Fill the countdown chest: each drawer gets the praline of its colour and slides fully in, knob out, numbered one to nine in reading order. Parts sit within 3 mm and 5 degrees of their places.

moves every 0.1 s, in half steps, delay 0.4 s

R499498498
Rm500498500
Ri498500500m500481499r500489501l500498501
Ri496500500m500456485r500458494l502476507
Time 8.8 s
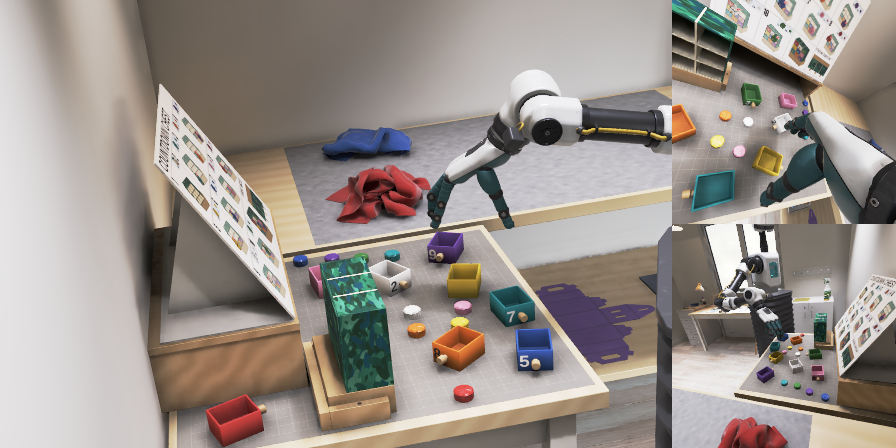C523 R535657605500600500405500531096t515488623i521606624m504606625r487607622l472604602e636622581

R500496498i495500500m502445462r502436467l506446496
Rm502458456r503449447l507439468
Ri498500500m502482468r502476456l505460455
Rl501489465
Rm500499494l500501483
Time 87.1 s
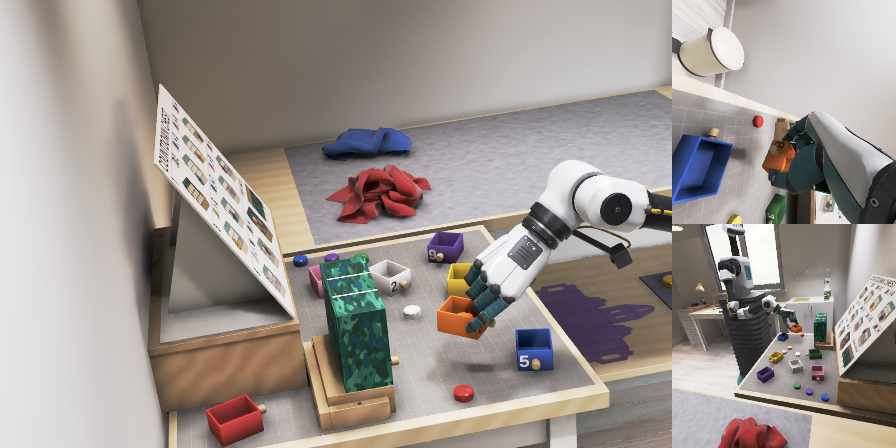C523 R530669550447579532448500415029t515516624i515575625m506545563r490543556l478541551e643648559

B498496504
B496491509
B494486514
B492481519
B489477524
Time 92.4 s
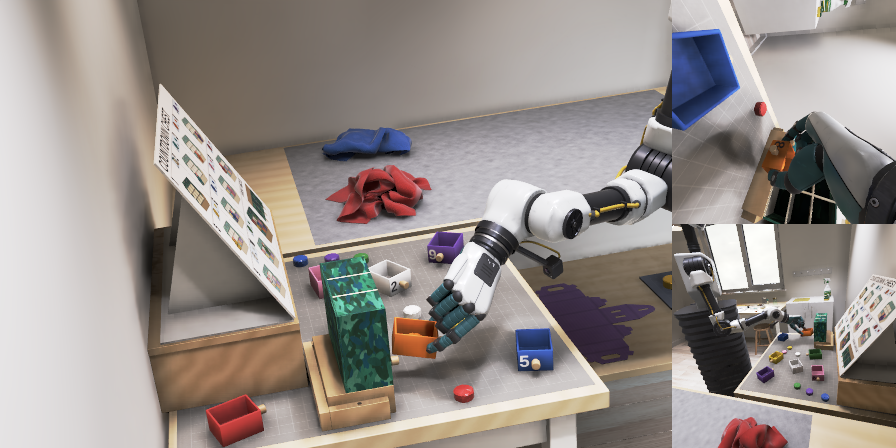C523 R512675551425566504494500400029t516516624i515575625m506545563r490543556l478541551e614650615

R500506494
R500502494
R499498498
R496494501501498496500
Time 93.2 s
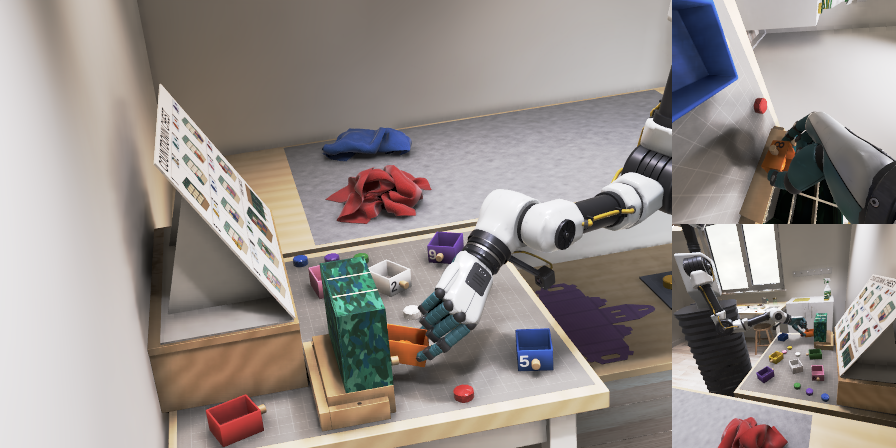C523 R510677549425566504494500400029t516516624i515574625m506545563r490543556l478541551e612650613

R479482509501480478500
R486486507
R496492501500494494500t500518497
R504496499
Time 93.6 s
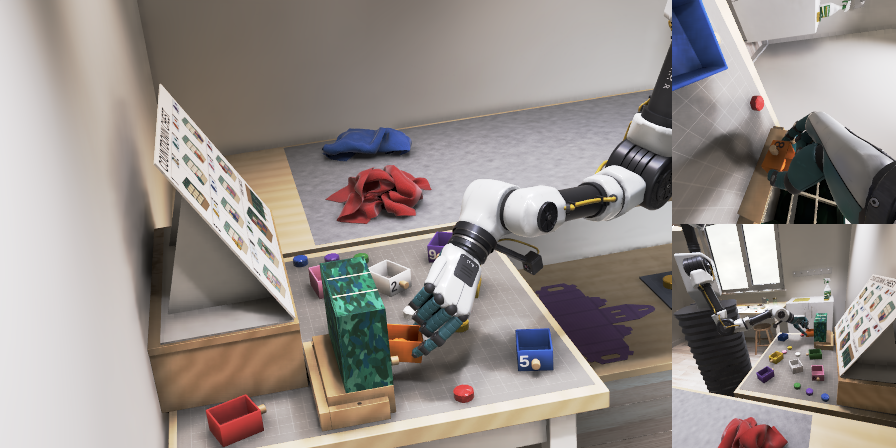C523 R507675550432574499502500400029t516516624i515574625m506545563r490543556l478541551e602646617

R502494500500500500500
R502496500
hold
R500496500
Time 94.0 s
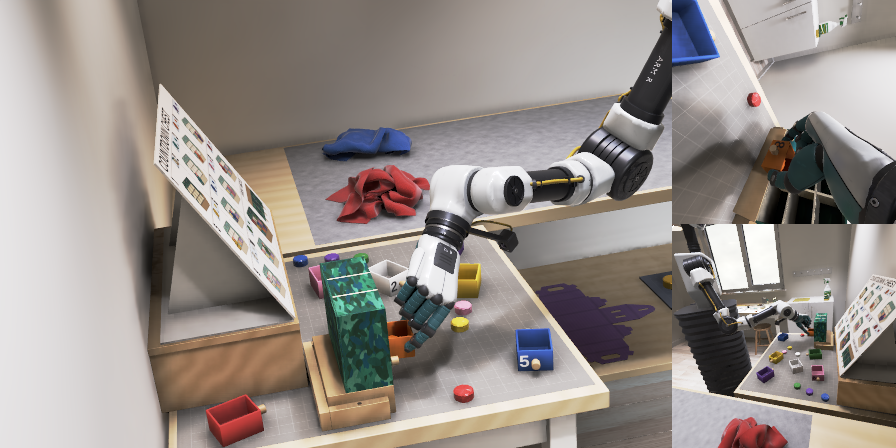C523 R505674551439579494510500400029t516516624i515575625m506545563r490543556l478541551e596644619

R494496500500498500500
R487496501
R484496500
R484496498
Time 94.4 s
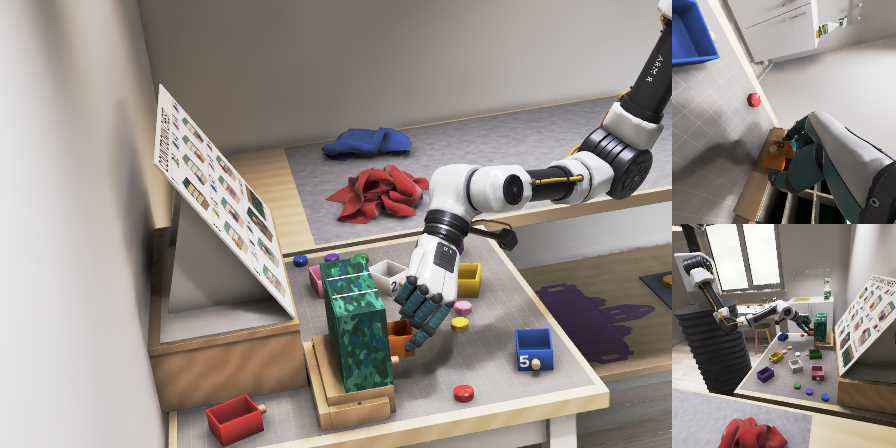C523 R505674552439579494509500400029t516516624i515575625m506545563r490543556l478541551e596644620

R484496498
R488496497t500509499i501491499
R494496499t501500500i500499500
Rt500498500i500502500
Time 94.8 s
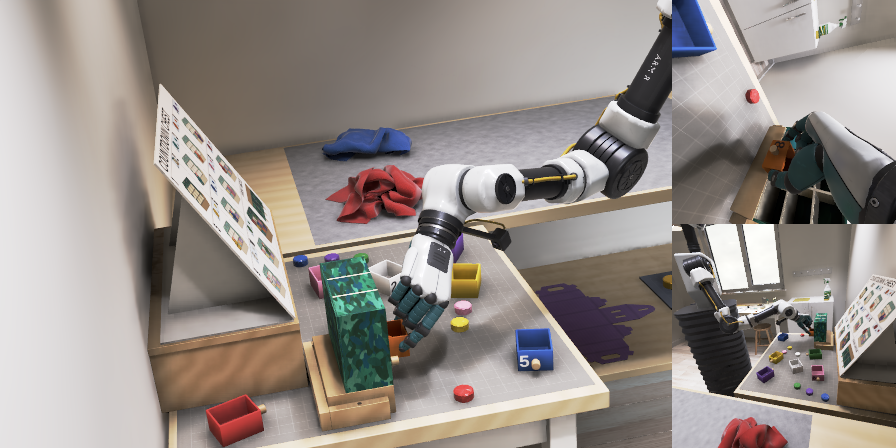C523 R502674552440579494510500401029t515516624i515575625m506545563r490543556l478541551e593642619

Rt500496500i500504500
Rt500494500i500507500m500499503r500499502l500499501
Ri500507500m500500506r500497503l501497503
Rt500498500i500504500m500500507r500498506l500498505
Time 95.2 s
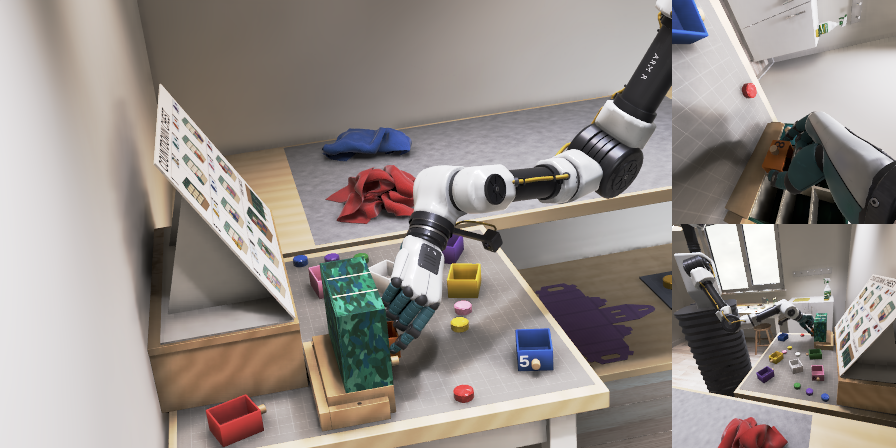C523 R499674551440580494510500401031t515515624i515576626m506545563r490543556l478541551e591641618

Rt500501500m500500506r500499504
R512498501i500499500m500499505r500500503l500500502
R528498503m500499504r500500502l501500502
R540498504r500500502
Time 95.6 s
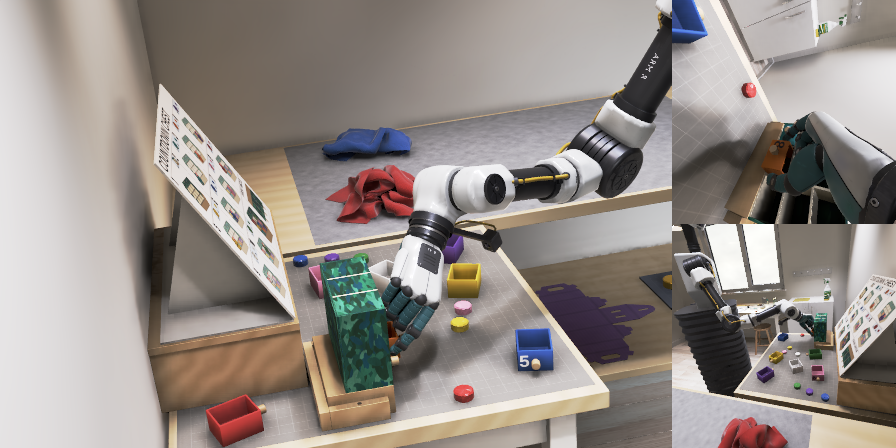C523 R499674551440579494510500401040t515509624i515583626m506544567r490540558l479539553e591641618

R544496505r500500502
R535496507500498498500t500503500i500497500r500500503l500500502
R518498509t500508499i500492499m500500498r500500501l500500501
R504498509t500501500i500499500m500501500r500500502l500500502
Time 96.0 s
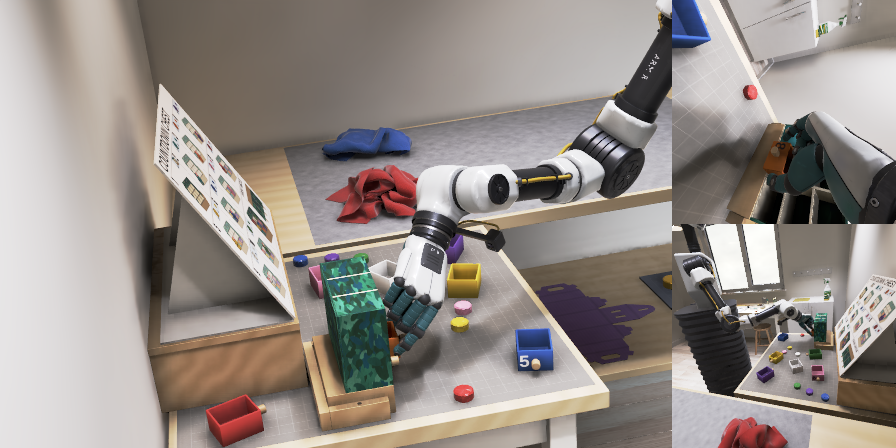C523 R502674552440579494510500401038t515511624i515583626m506543573r490540563l479539557e595643620

R499500512500500498500t500507500i500494500r500501500l500501500
R500500516501498496500t500502500i500498500r500500501l500500501
R502498517501498496500t500504500i500494500
R502498517501498496500t500503500i500497500
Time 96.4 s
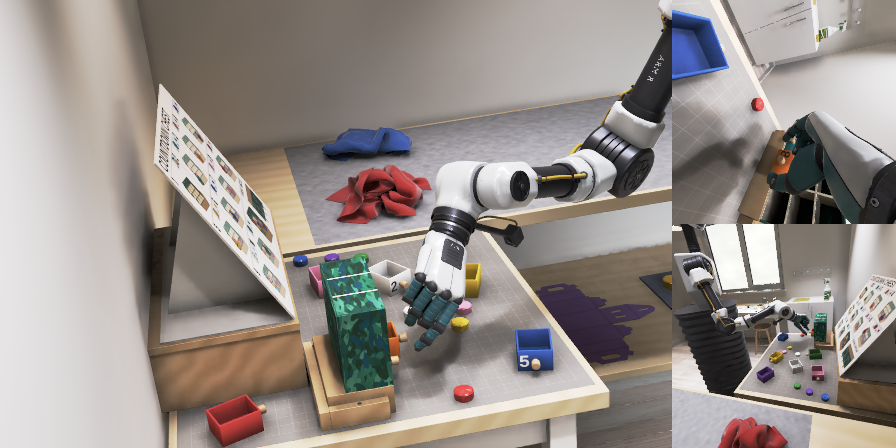C523 R508674554440580494511500401030t515515624i515578625m506543573r490540565l479539559e597644623

R500498515t500503500i500496500
R499498514499498498500t500509499i501491499m500500498r500500498l501501498
R496498507t500502500i500497500m500500501r499500500l501500500
R493498504500500498500i499501500
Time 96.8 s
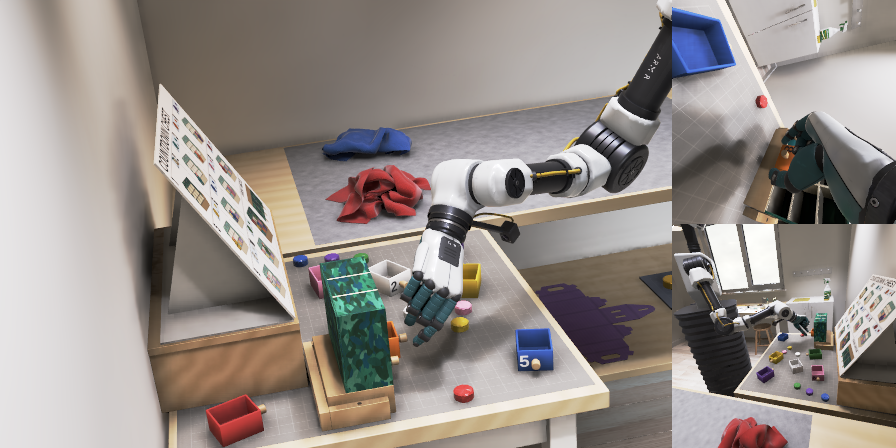C523 R508674557442581493512501401025t515519624i515574625m506544574r490540566l478539560e596642627

R490496499r500500501l500500501
R490496498
R491496496i500501500
R490498498t500499500
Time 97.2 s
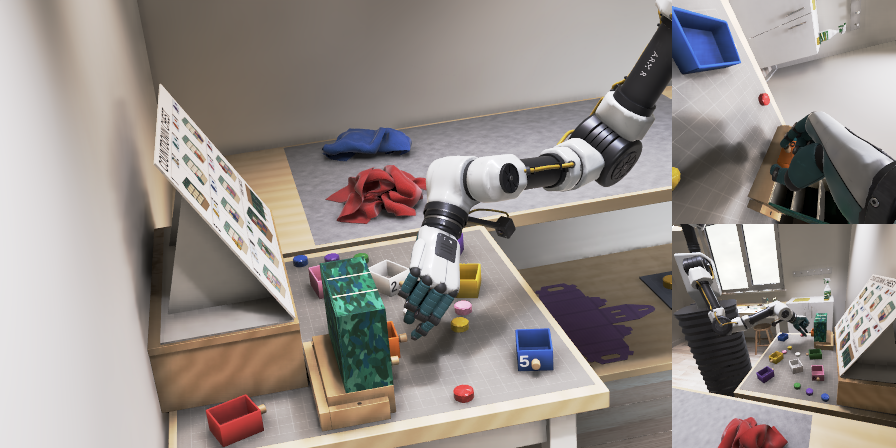C523 R506675559444582492513500401019t515523624i515570625m506544574r490540566l479539559e594641629

R490496498
R490496498
R490496498
R490496498
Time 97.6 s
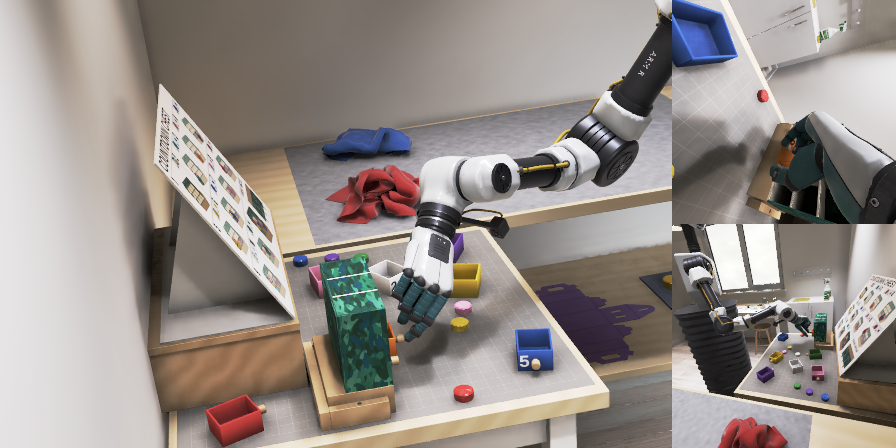C523 R504675559444583493513500401021t515522624i515572625m506544575r490540566l479539559e592640628

R490496498
R490496498
R492496498
R496496499
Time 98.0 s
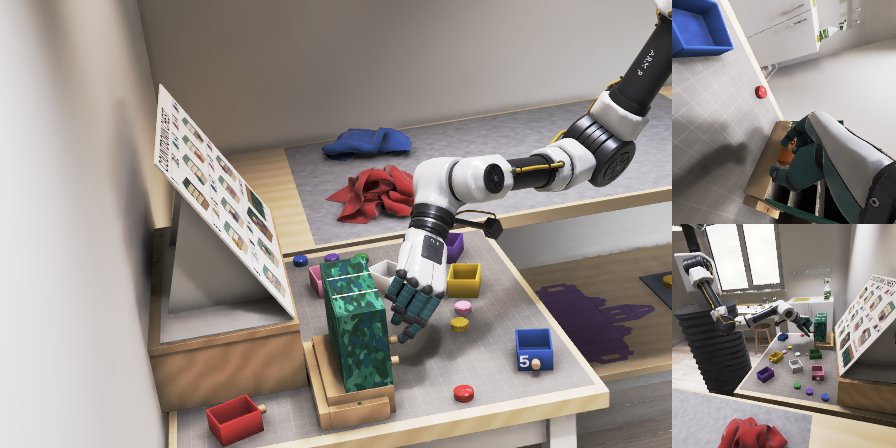C523 R502675558444583493513500401022t515521624i515572625m506544575r490540566l479539559e590640626

hold
hold
R508494500
R516492502
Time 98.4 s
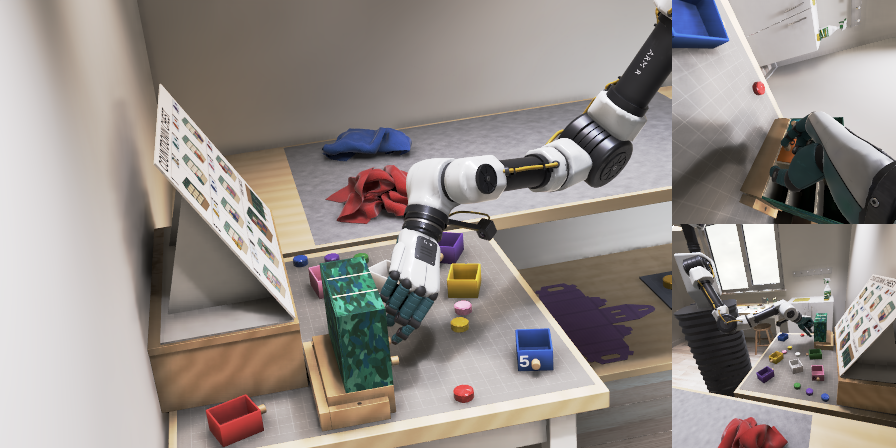C523 R500674558444583493513500401022t515521624i515572625m506544575r490540566l479539559e589639625

R526490513500504498500
R526488527501508496500
R518488550500516492500
R506492567499524487500
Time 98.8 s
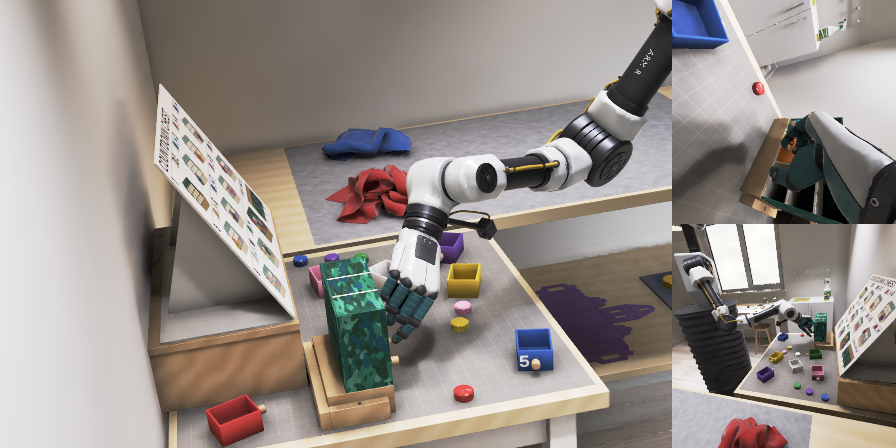C523 R501674558444582493513500401022t515521624i515572625m506544575r490540566l479539559e590640626

R493494579500530485500
R487496583500532485500
R484496587500534485500
R486496589498534483500
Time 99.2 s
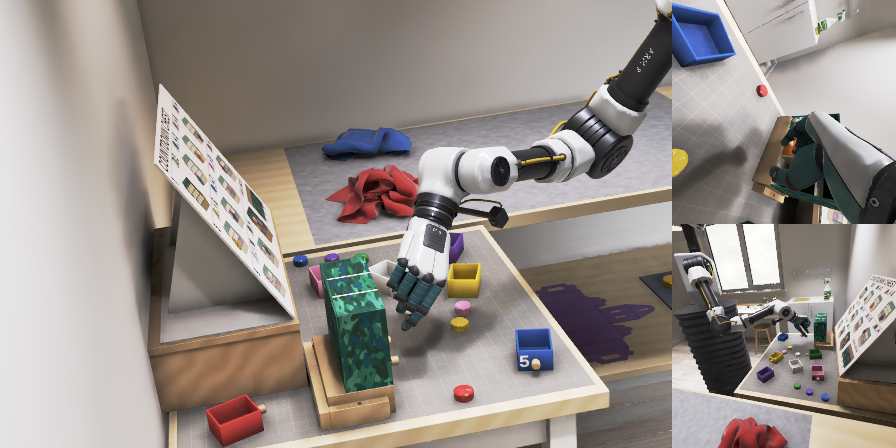C523 R504673568448585499502500400022t515521624i515572625m506544575r490540566l479539559e592638637

R486494587496534484500
R484496589496534484500
R482496588496534484500
R478496589496534484500
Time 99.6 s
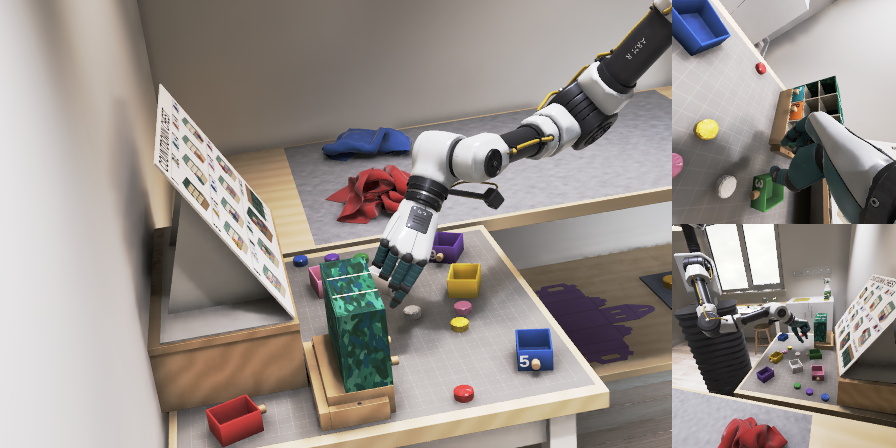C523 R501673589461591509476500403022t515521624i515572625m506544575r490540566l479539559e589628652

R474496588493534486500
R468496587491534487500
R462496585491534487500
R458496584491534487500
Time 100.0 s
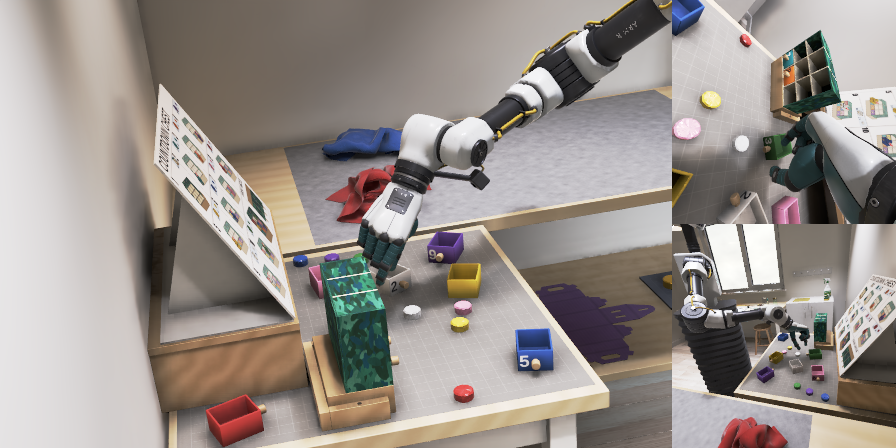C523 R498672605472595514456500410022t515521624i515572625m506544575r490540566l479539559e585613666

R458496586491534487500
R458494586490534489500
R458494586488532489500
R457494588488532491500
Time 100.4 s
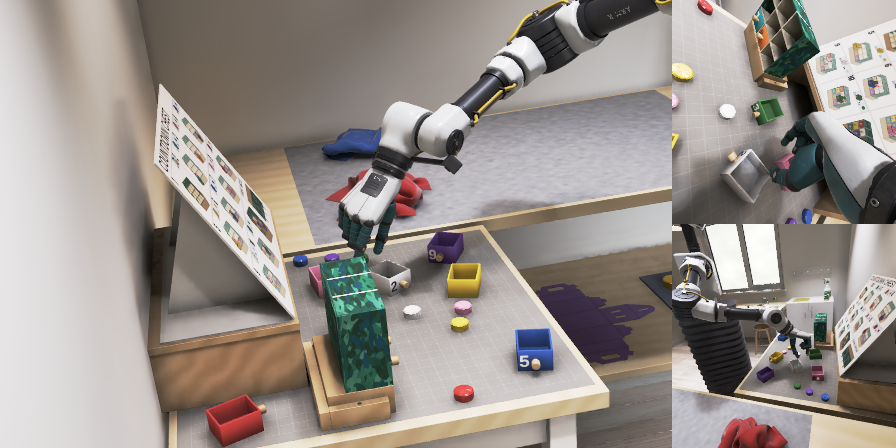C523 R491673623485598512436499424022t515521624i515572625m506544575r490540566l479539559e581601671

R462496583490532491500
R467496574489530493500
R476496554491522496500
R485496535495514497500
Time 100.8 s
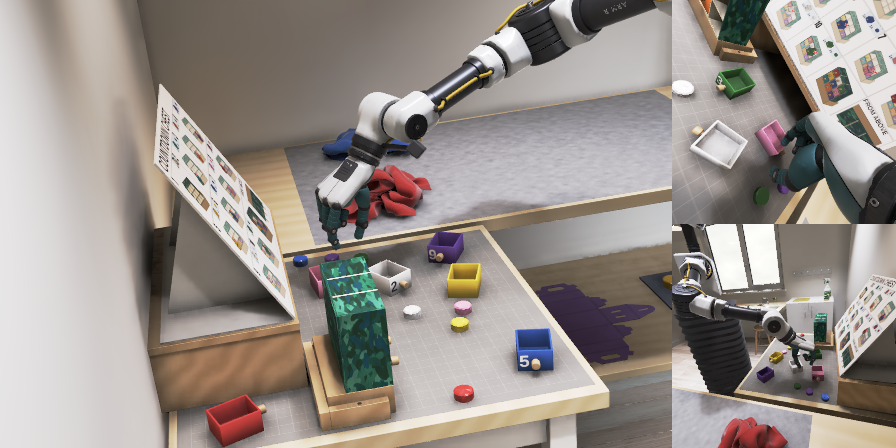C523 R481672643496600505418499443022t515521624i515572625m506544575r490540566l479539559e578599669

R496496517
hold
hold
hold
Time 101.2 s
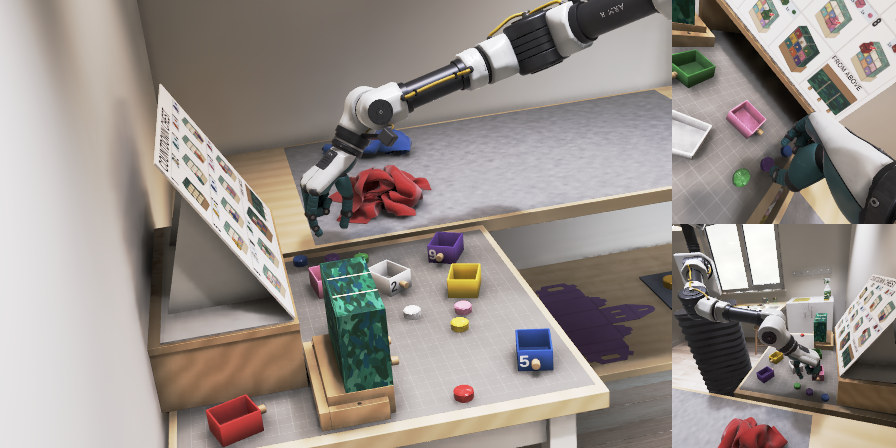C523 R476672654500600499411500455022t515521624i515572625m506544575r490540566l479539559e575602663

hold
hold
R505494497
hold
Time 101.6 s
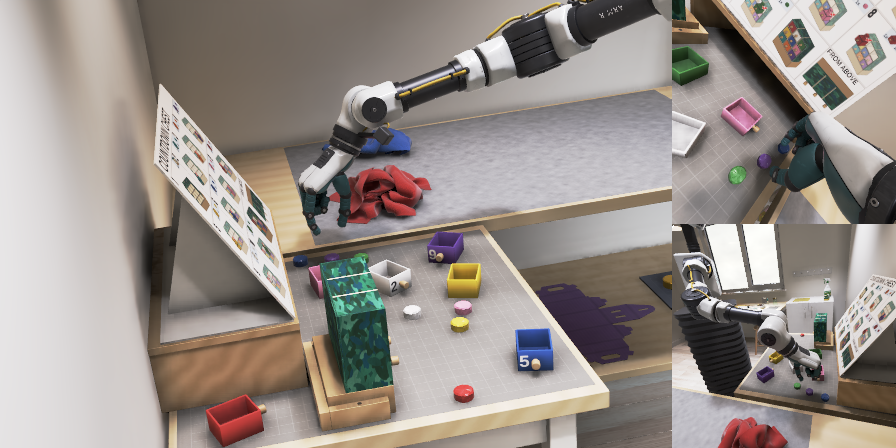C523 R476673654500600500411500455022t515521624i515572625m506544575r490540566l479539559e575603663

hold
hold
hold
hold
hold
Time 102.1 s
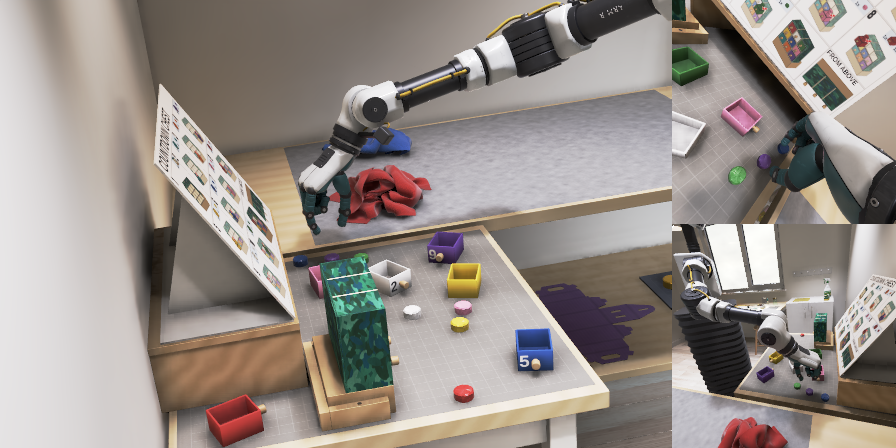C523 R476672654500600500411500455022t515521624i515572625m506544575r490540566l479539559e575602663

R505508497500502500500
R504524499
R502542499
R502552499
R503548495
R505536495
R505520497
R507510498
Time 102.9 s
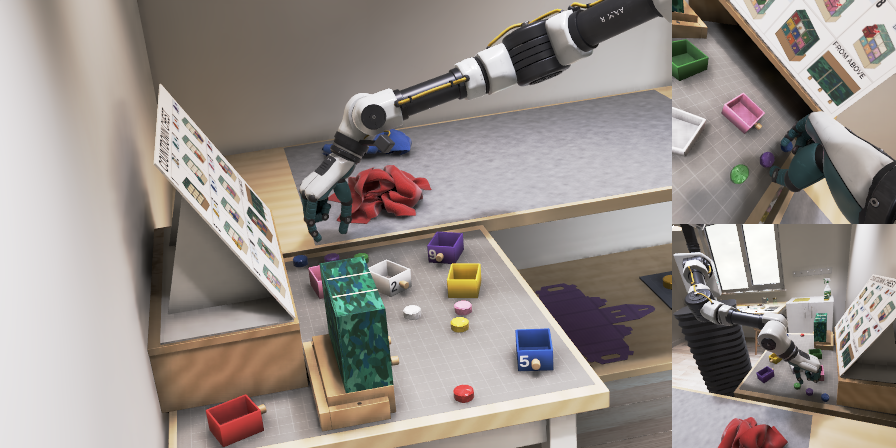C523 R476679654500600500410500456022t515521624i515572625m506544575r490540566l479539559e573608656

R507500498
hold
hold
Rt500505500i500495500
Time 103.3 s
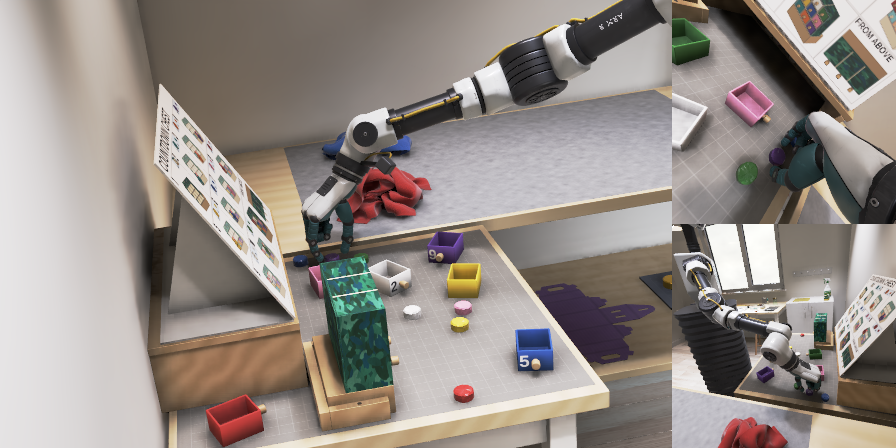C523 R475687654500600500410500456022t515521624i515572625m506544575r490540566l479539559e570611650

hold
Ri500495500
Rt500504500i500495500
Rt500504500
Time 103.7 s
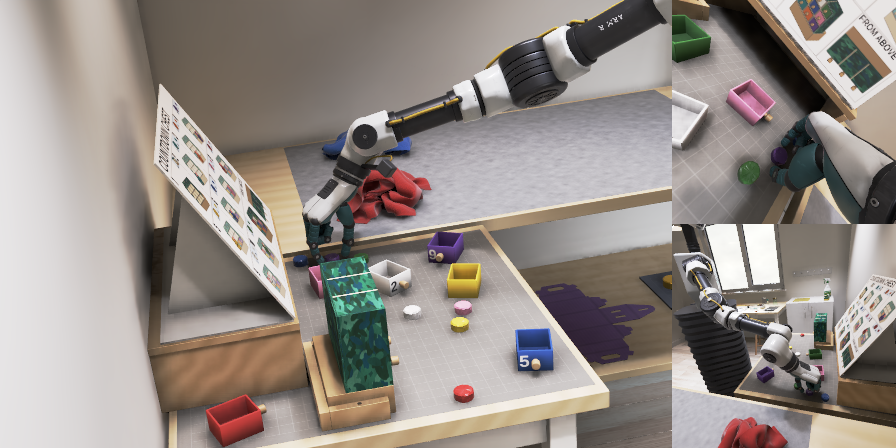C523 R476687654500600500410500456021t515522624i515571625m506544575r490540566l479539559e571611650

Rt500499500i500499500
Rt500503499i500496499m500500498r500500499l500500499
R505496497m500500497r500500497l500500498
Rt500505499i500495499m500500497l500500497
Rm500500497r500500497
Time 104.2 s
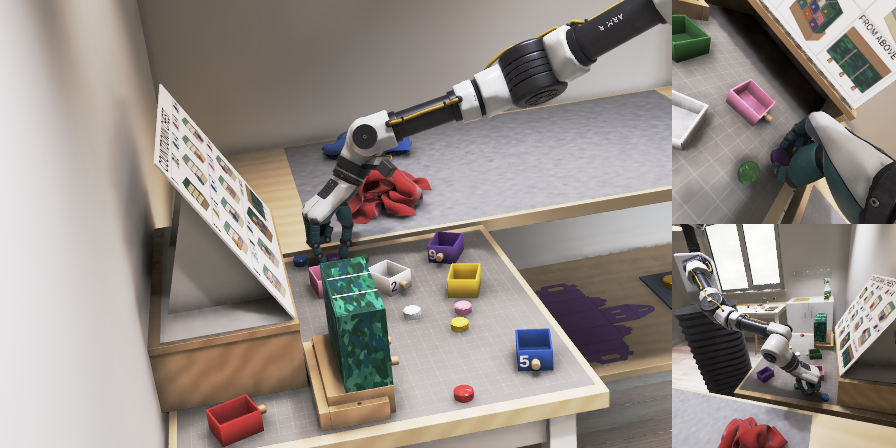C523 R476687654500600500410500456014t515526624i515567626m506544574r490540566l479539559e571611650

Rm500500497r500501498l500501498
Rr500501498
hold
hold
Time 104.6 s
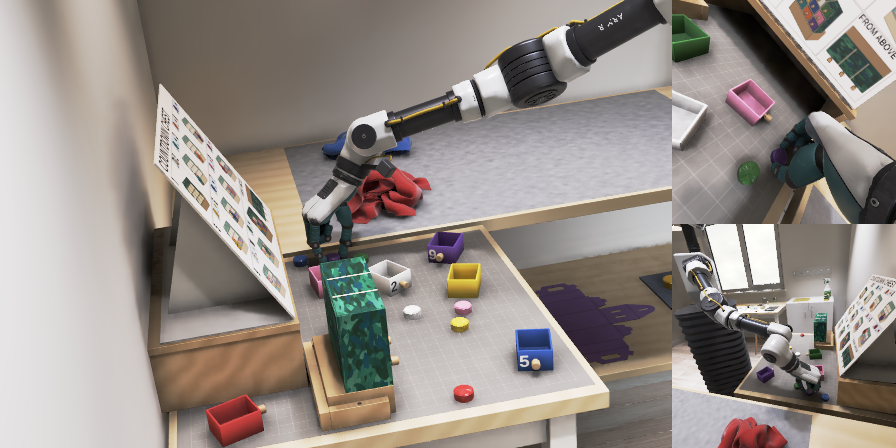C523 R475687654500600500410500456013t515526624i515565626m506544570r490540562l478540556e570611650

hold
R507494498
hold
hold
R507494498
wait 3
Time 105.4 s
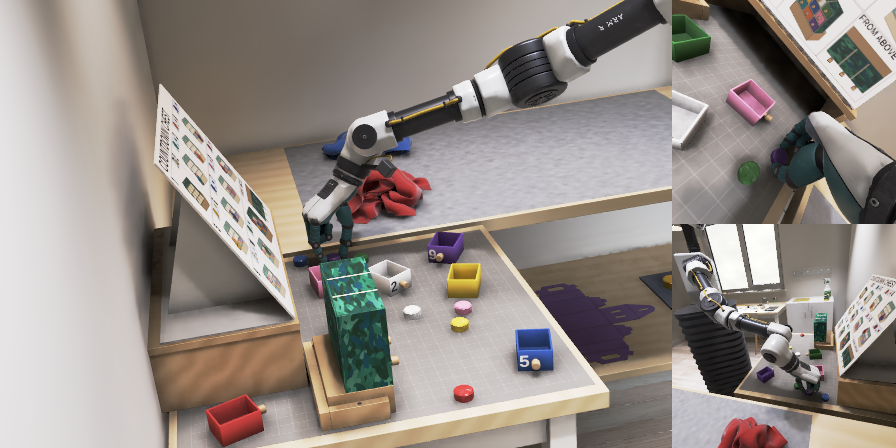C523 R476687654500600500410500456013t515526624i515565626m506544569r490541561l478540556e571611650

R504486499
R504474499
R507452498
R510436494502498500500
